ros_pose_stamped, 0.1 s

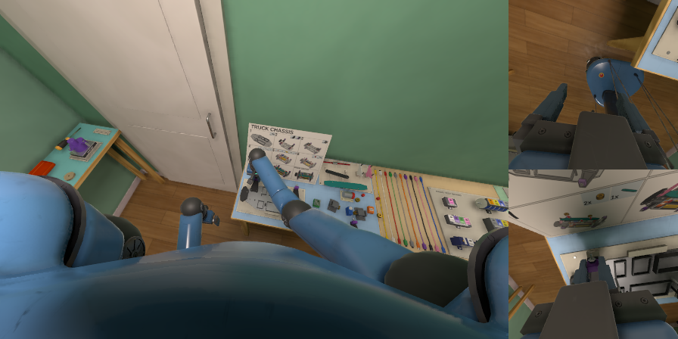R 521 42 874, 0 0 -100, -8 -100 0, 21. L 255 250 904, 0 0 -100, 0 -100 0, 94. Base. Camera 96 7 1727, 49 5 -87, 11 -99 0
right_pose: {position: {x: 0.5215, y: 0.0416, z: 0.8740}, orientation: {x: -0.999, y: 0.042, z: 0.001, w: 0.001}}
right_gripper: {position: 0.0206}
left_pose: {position: {x: 0.2554, y: 0.2500, z: 0.9036}, orientation: {x: -1.000, y: 0.000, z: -0.001, w: 0.000}}
left_gripper: {position: 0.0940}
base: {forward: 0.0000, left: 0.0000, turn_left: 0.000}

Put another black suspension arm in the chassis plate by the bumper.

right_pose: {position: {x: 0.5216, y: 0.0416, z: 0.8717}, orientation: {x: -0.999, y: 0.042, z: 0.001, w: 0.001}}
right_gripper: {position: 0.0000}
left_pose: {position: {x: 0.2552, y: 0.2498, z: 0.9037}, orientation: {x: -1.000, y: 0.000, z: -0.001, w: 0.000}}
base: {forward: -0.0001, left: 0.0000, turn_left: 0.000}
